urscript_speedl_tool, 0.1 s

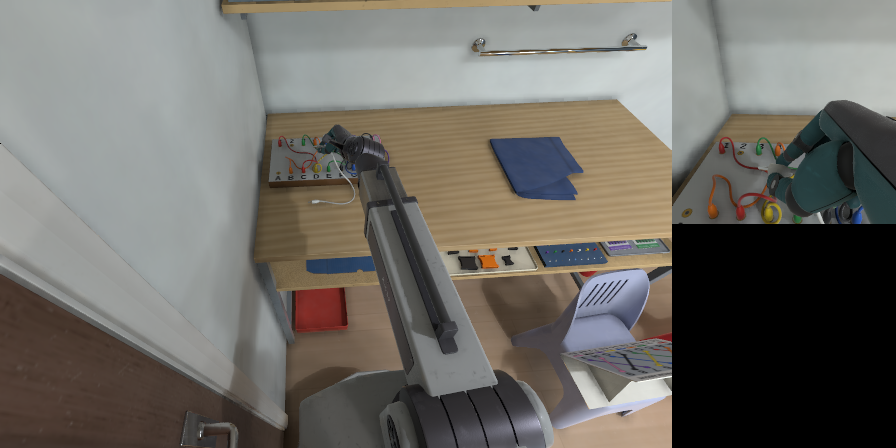R -42 620 747, -62 74 26, 19 -19 96, 0, tips 16 42 121, 16 65 123, 7 33 75, -8 29 68, -17 31 60. Base. Head -5 53. Camera 1606, 0 80 60, 100 0 0

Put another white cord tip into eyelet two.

speedl(in_tool([0.133, 0.072, -0.107, 0.29, -0.39, -0.26]), a=5)
rq_move(255)
set_thumb([0.002, 0.015, -0.004])
set_index([0.000, -0.012, -0.005])
set_middle([0.000, -0.001, -0.012])
set_ring([0.000, 0.000, 0.000])
set_little([0.000, 0.000, 0.000])
set_base([0.000, 0.000, 0.00])
set_head([0.00, 0.00])
